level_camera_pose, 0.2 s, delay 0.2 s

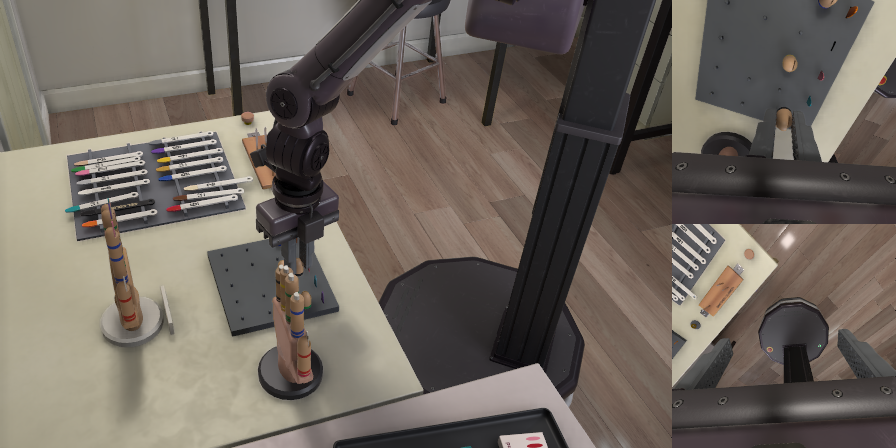R -33 483 1325, 0 100 0, 37 0 93, 110. L -33 766 789, 0 100 0, 83 0 56, 16. Base. Camera 1626, 2 66 75, 100 -3 0
R492621581500600500537500593110 L492691447500600500583500556016 B500500500

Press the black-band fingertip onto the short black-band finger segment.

L490670436500600500590500544000
